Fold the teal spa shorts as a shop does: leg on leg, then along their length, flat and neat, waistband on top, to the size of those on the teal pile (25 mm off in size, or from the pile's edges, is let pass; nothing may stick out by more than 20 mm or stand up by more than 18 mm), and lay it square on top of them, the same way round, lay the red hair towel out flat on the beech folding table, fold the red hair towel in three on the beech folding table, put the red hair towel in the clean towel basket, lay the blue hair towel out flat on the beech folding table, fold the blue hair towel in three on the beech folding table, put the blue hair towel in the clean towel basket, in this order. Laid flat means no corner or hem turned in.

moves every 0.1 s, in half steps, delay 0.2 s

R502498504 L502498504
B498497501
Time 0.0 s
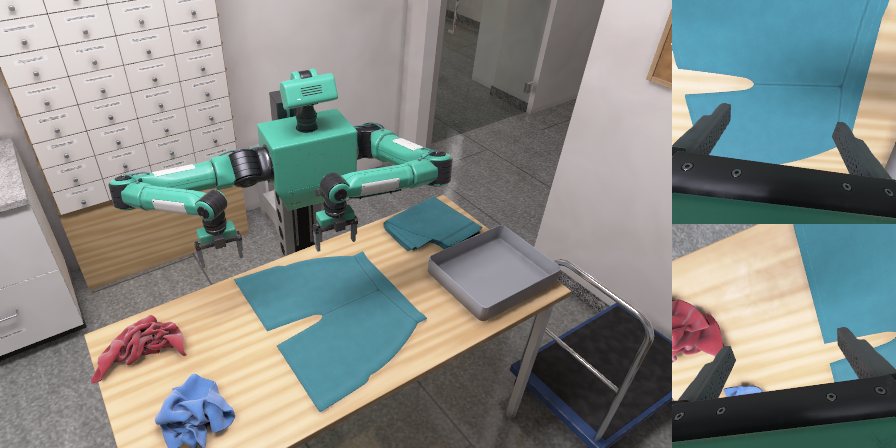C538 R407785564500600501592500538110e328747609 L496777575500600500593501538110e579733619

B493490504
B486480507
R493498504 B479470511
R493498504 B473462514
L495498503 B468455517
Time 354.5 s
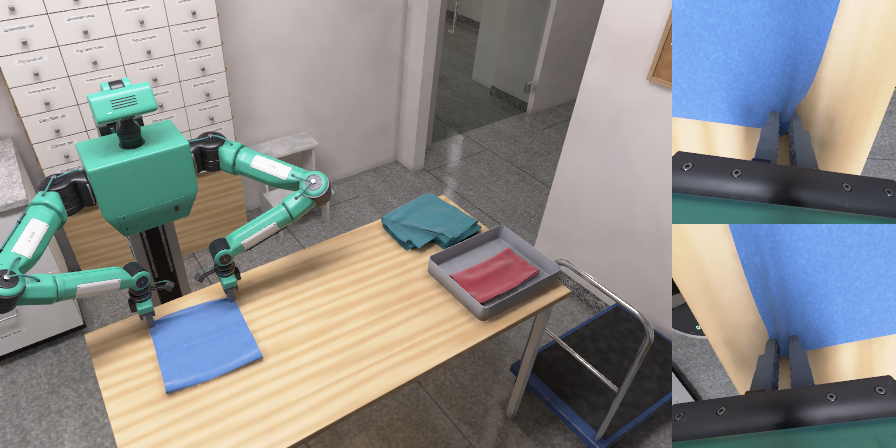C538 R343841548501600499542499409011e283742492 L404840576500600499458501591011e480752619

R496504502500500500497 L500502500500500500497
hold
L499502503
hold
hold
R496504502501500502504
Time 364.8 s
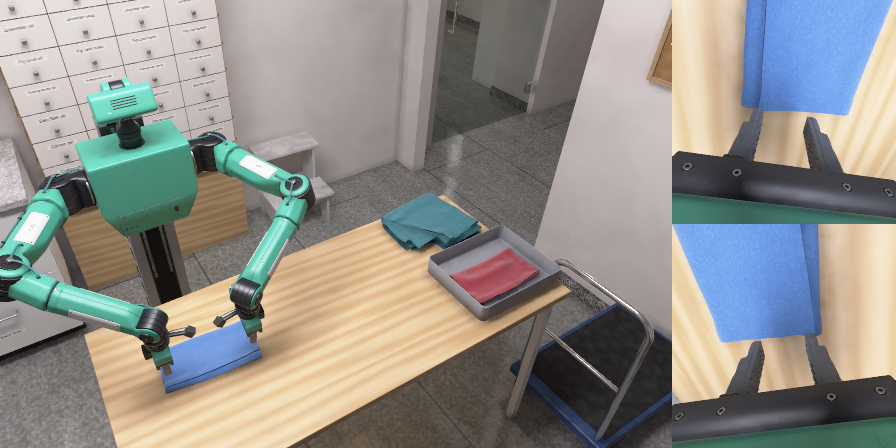C538 R373823493493599515544517412044e292731493 L430821520493599515457483589044e467740595

R490526519487500493500 L489526517487500493500
R491530516487500493500 L490532519488500495500
R490534515488500495500 L491534516488500495500
R493534513492500498500 L493534513491500496500
R496530509496500497500 L496530509
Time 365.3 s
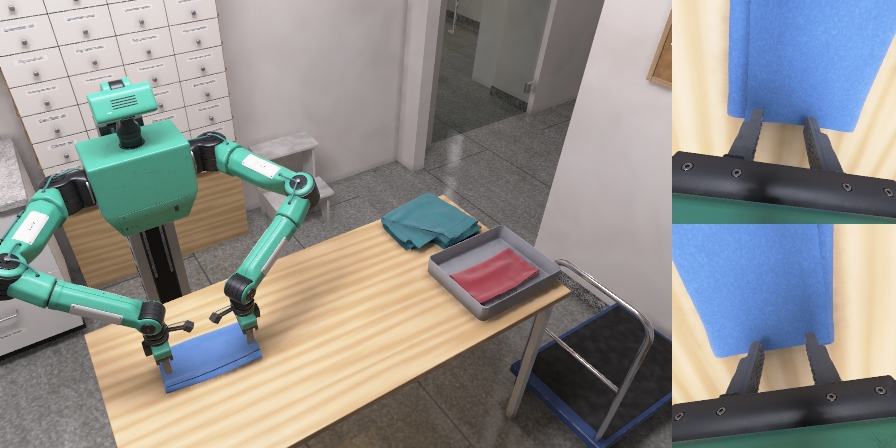C538 R371830497499600502544503410044e290730492 L427829525498600503456496590044e470742600

R497526504 L497526506
R496522502 L497522504e493510490
R497518504 L499518503
R499514503 L499514503
hold
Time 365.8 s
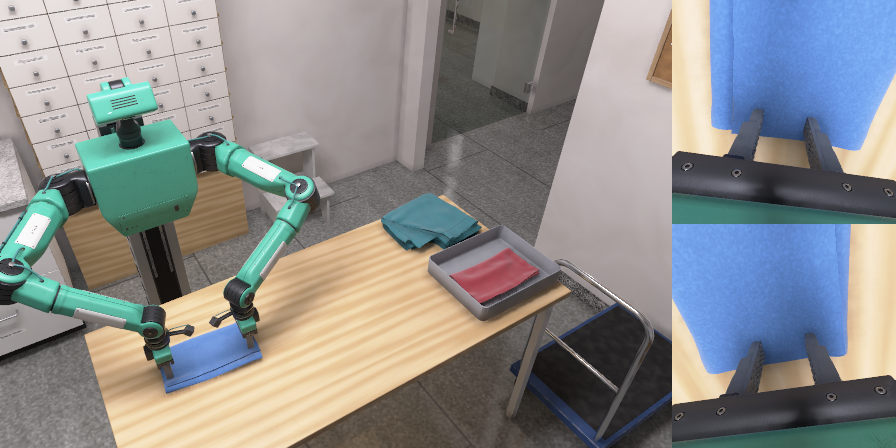C538 R370838499500600500544500410044e290733492 L426837526500600500456500590044e470745600

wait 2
L499504503500500500500
R499502503
R497502506 L495502507
R494502510500498500500 L493502513500498500500
R492502515 L488502520
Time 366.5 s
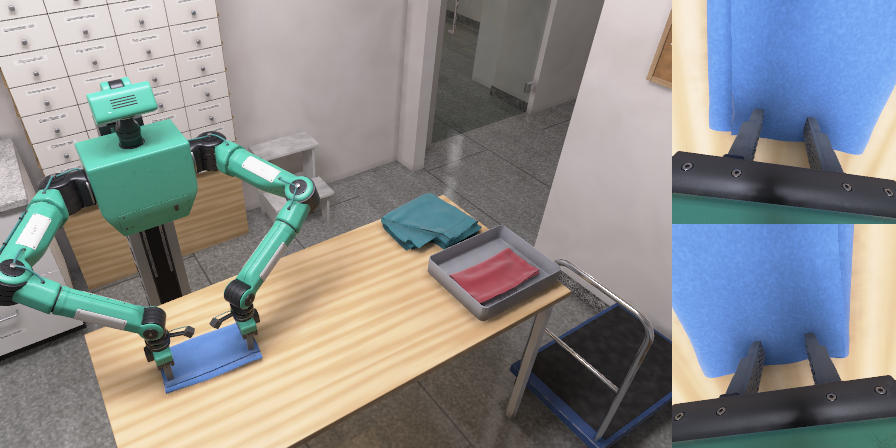C538 R370839499500600500544500410044e291734492 L426838526500600500456500590044e470746600

R490500519500496500500 L486502525500496500500
R486500521 L483502532
R484502525500496500500 L480502535502496499500
R484502525501494502500 L479502536503494501500
R484502525501494502500 L479502536501494502500
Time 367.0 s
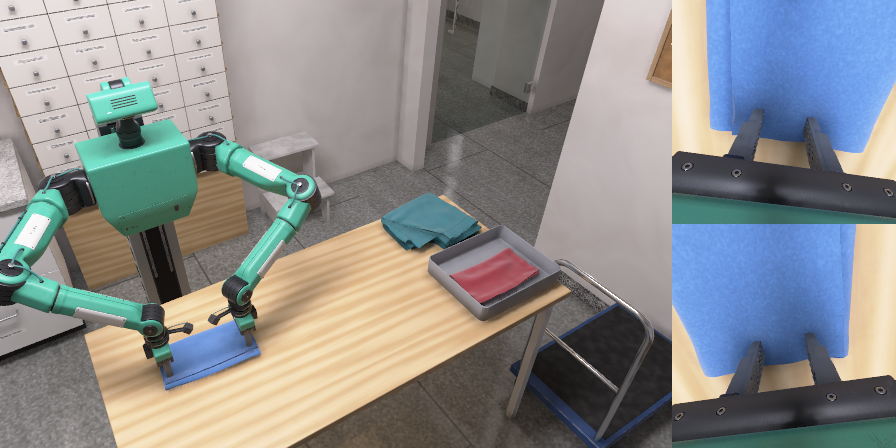C538 R368839501501600499546499411044e290734492 L424838530500600499454501589044e472745602

R484502525500494500500 L480502535500496500500
R485502526e496496500 L480500535502496499500
R485502524501496502500e503496501 L481500533502496499500e501498502
R488500520501496502500 L484502529501496502500
R489500517 L487500523501496502500
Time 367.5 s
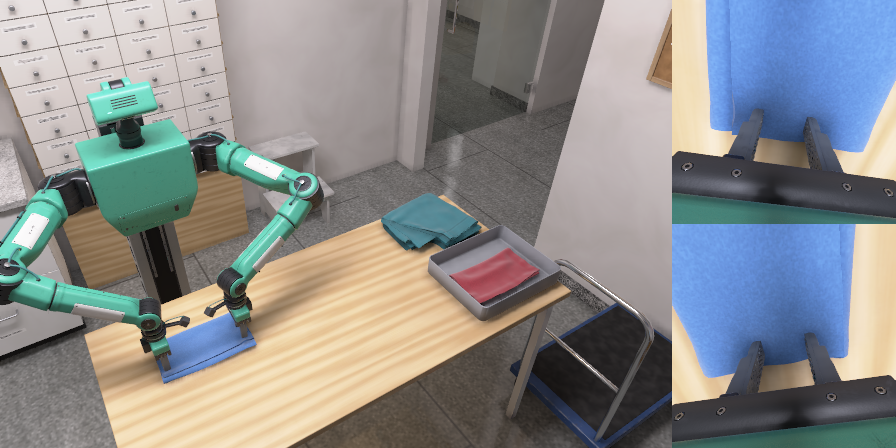C538 R364839508501600499550499414044e288733492 L418838539500600499450501587044e473745605

R491502514500498500500 L492502518
R495502507 L495500512
R496502505
hold
hold
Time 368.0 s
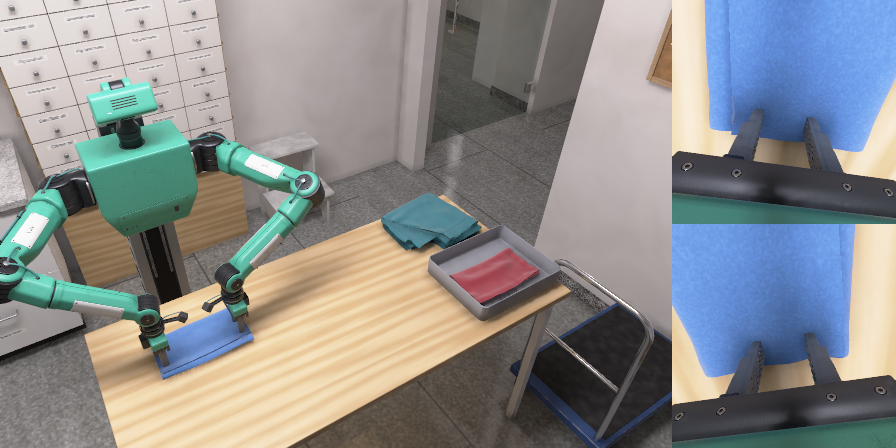C538 R363839511501600499552499415044e287732492 L416838544500600500448500585044e474744606

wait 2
B498500500
B496500500
B495500500
B494500500
B492500500
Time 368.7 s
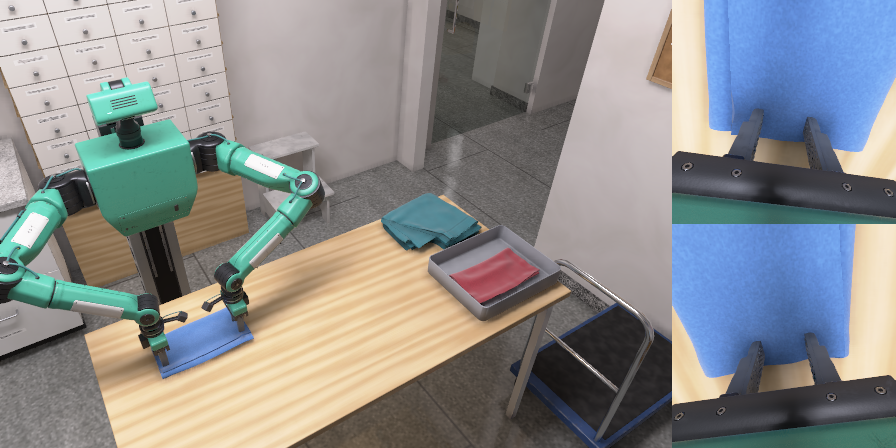C538 R362839512501600499552499415044e286732493 L415838544500600500448500585044e474744607

B491500500
B491500500
B490500500
B489500500
B489500500
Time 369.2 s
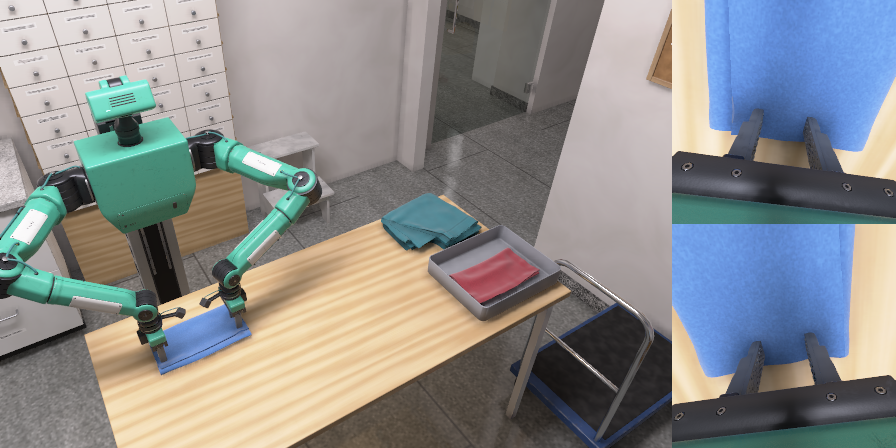C538 R360839515501600499552499415044e284732496 L413838548500600500448500585044e472744610

B490500500
B490500500
B490500500
B490500500
B491500500
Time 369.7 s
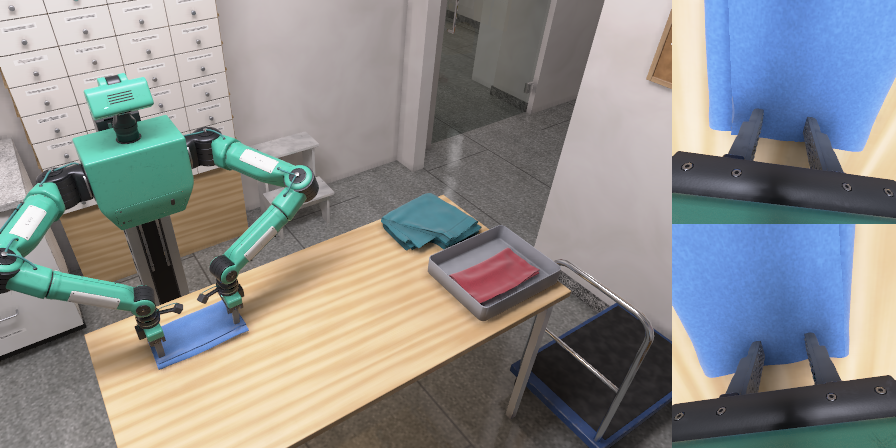C538 R357839520501600499552499415044e281732501 L410838553500600500448500585044e469744615

B493500500
B494500500
B495500500
B497500500
B498500500
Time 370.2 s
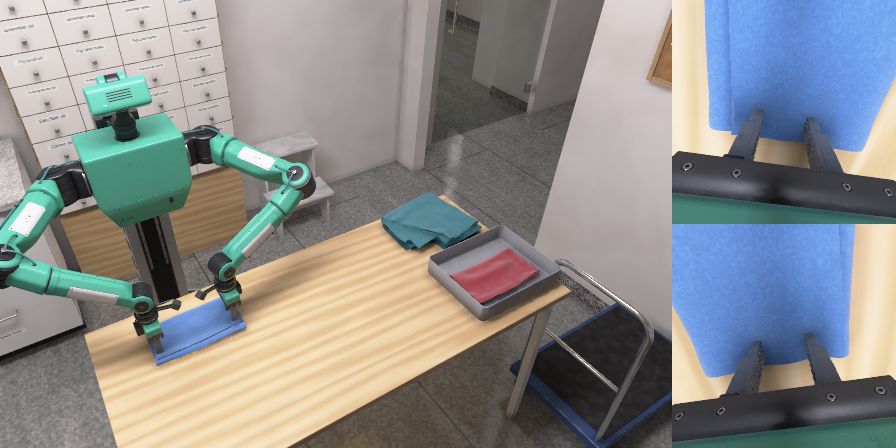C538 R355839523501600499552499415044e279732505 L408838556500600500448500585044e466744619

hold
B499500500
B498500500
B496500500
B494500500
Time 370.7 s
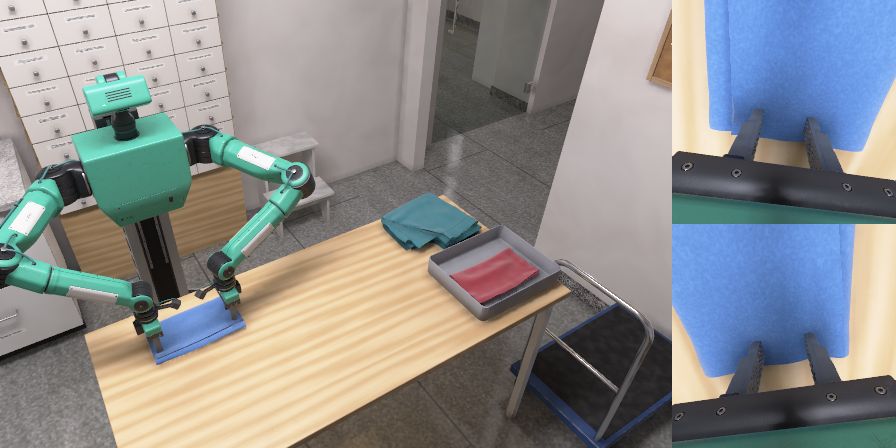C538 R354839524501600499552499415044e279732506 L407838557500600500448500585044e466744619

B493500500
B492500500
B491500500
B490500500
B490500500
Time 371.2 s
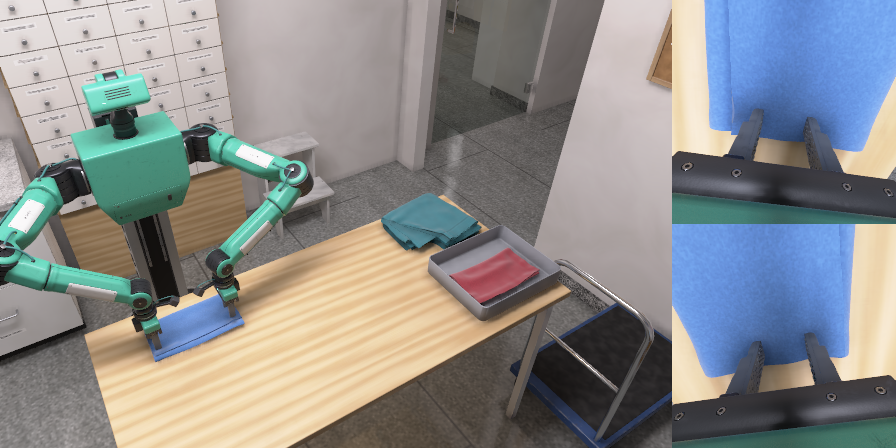C538 R352839527501600499552499415044e277732508 L405838560500600500448500585044e464744622

B490500500
B489500500
B489500500
B490500500
B491500500
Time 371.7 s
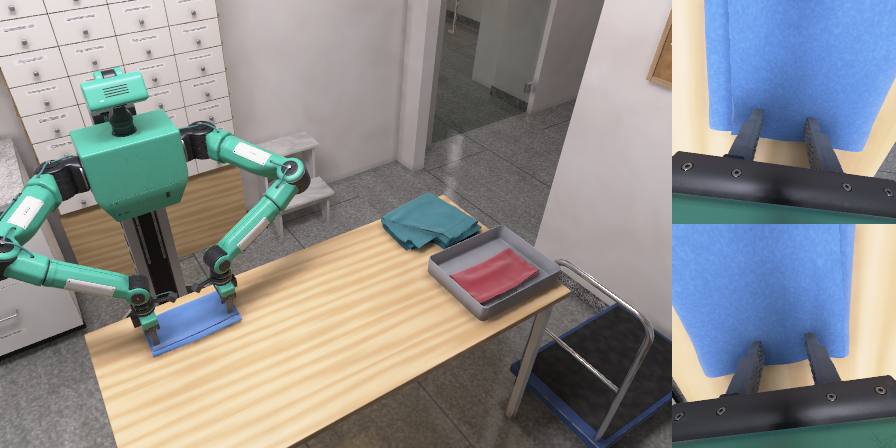C538 R349839532501600499552499415044e274732513 L403838565500600500448500585044e461744627

B491500500
B492500500
B493500500
B495500500
B496500500
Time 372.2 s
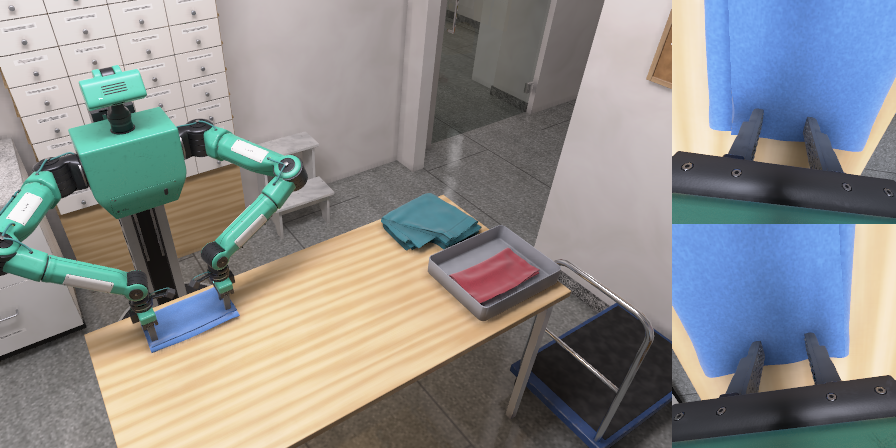C538 R347839536501600499552499415044e272732517 L400838569500600500448500585044e459744631

hold
B498500500
B489500500
B474500500
B464500500
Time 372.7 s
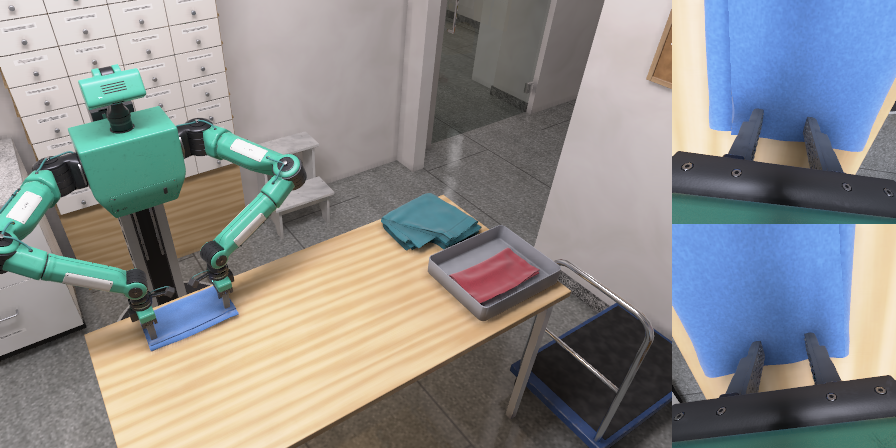C538 R346839537500600499552499415044e271732519 L399838570500600500448500585044e458744633

L493498513 B464500500
B474500500
hold
hold
hold
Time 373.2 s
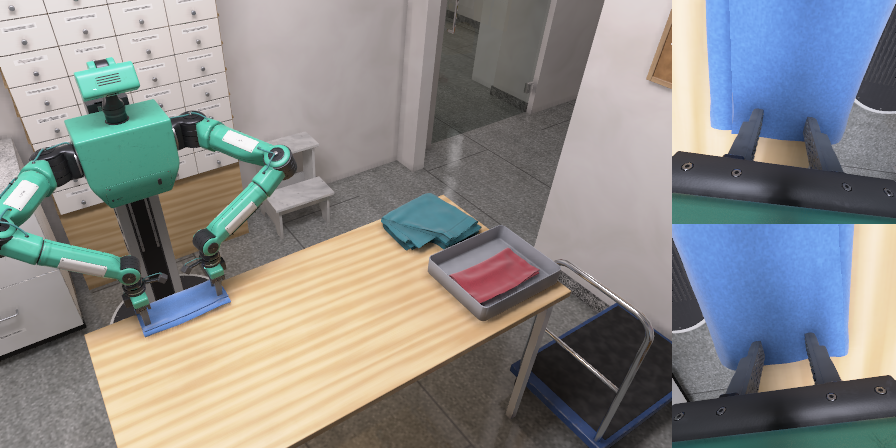C538 R337839552501600499552498415044e262733532 L390837585500600499448501585044e450745645

hold
hold
hold
hold
R498490501 L500490500
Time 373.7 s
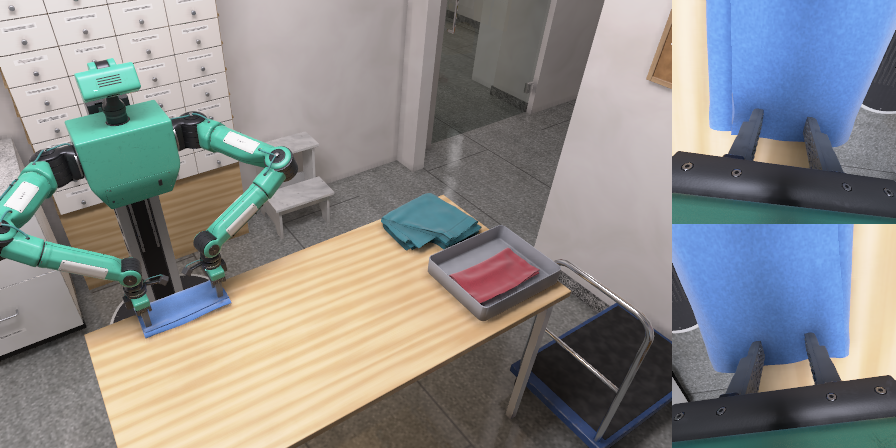C538 R338839550500600499552499415044e263732532 L391838583500600500448500585044e450744645

R499478503 L499478503
R497470504 L497470504499500498500
R498468505497500499500 L497468506496500497500
R498470508495500496500 L495472507494500497500
R497474511493500495500 L497476506493500495500
